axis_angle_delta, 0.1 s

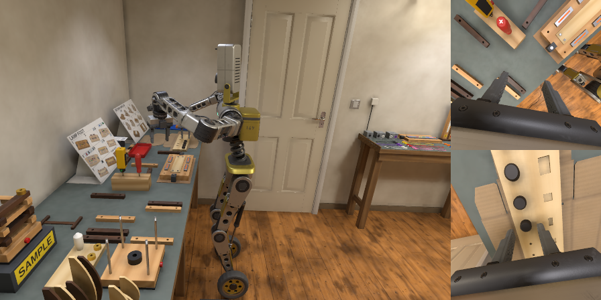R 321 -502 59, 0 0 -100, 100 -6 0, 42. L 411 268 299, 7 -13 -99, -89 -46 0, 64. Base. Camera 228 1566 742, -10 -93 -35, -99 9 5

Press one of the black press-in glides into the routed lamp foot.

right position: 0.0 0.0 -1.7; rotation: -0.58 -0.82 0.04 0.1
left position: 0.0 0.0 0.0
base: 0.0 0.0 0.0
